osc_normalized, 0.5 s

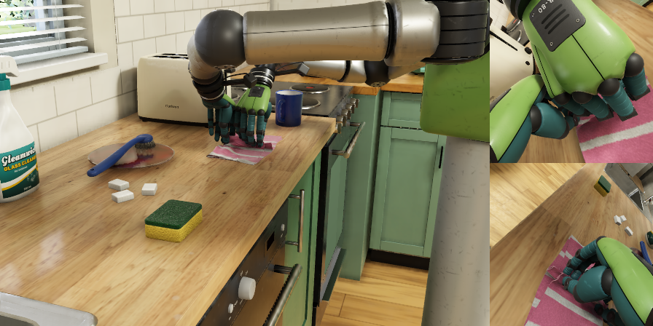R 508 37 26, 0 2 -100, -29 96 2, 0, tips 16 42 122, 21 57 125, 4 57 124, -13 54 122, -28 56 109. L 592 59 22, 0 -1 -100, -30 95 -1, 0, tips 16 -44 122, 22 -59 125, 4 -56 125, -12 -54 122, -28 -56 109. Camera -150 1097 391, 52 -79 -32, -83 -55 1

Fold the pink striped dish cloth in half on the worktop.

[0.000, 0.000, 0.000, 0.000, 0.000, 0.000, 0.39, -0.007, -0.125, 0.025, 0.004, 0.079, 0.014, 0.000, 0.060, 0.009, 0.001, 0.069, -0.001, 0.003, 0.064, -0.002, 0.000, 0.000, 0.000, 0.000, 0.000, 0.000, 0.40, -0.010, 0.128, 0.026, -0.001, -0.077, 0.014, 0.000, -0.061, 0.009, 0.000, -0.069, -0.001, 0.008, -0.064, -0.005]
